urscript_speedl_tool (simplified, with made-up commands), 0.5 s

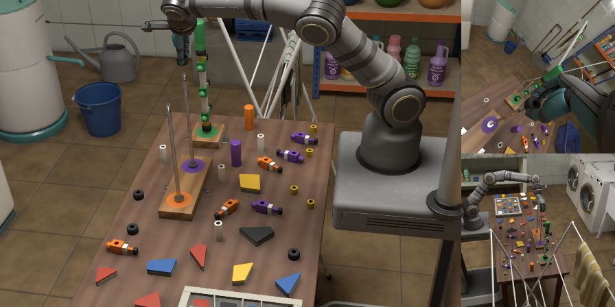R -149 708 1404, -4 100 1, 6 0 100, 20, tips 13 22 104, 20 55 106, 6 54 105. Base. Camera 1069, -3 58 81, 100 4 0

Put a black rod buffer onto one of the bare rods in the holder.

speedl(in_tool([-0.006, 0.003, 0.065, 0.00, 0.06, 0.00]), a=5)
rq_move(239)
set_thumb([0.000, 0.000, 0.000])
set_index([0.000, 0.000, 0.000])
set_middle([0.000, 0.000, 0.000])
set_base([0.000, 0.000, 0.000])
